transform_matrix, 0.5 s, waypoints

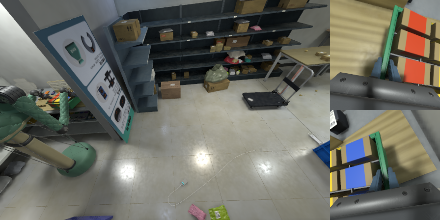R 594 -181 962, 49 11 -86, -2 -99 -14, 18. L 540 175 962, 49 -11 -87, 2 -99 14, 19. Base. Camera -540 -1738 1937, 67 15 -72, 13 -99 -9
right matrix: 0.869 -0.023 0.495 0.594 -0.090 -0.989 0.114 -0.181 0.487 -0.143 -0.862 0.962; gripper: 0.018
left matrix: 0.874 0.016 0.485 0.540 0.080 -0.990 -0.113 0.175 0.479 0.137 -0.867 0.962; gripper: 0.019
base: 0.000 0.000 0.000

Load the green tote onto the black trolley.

right matrix: 0.866 -0.005 0.500 0.591 -0.096 -0.983 0.158 -0.168 0.491 -0.185 -0.851 0.969; gripper: 0.000
left matrix: 0.868 -0.002 0.497 0.539 0.086 -0.984 -0.154 0.163 0.490 0.177 -0.854 0.968; gripper: 0.000
base: -0.017 0.000 -0.016
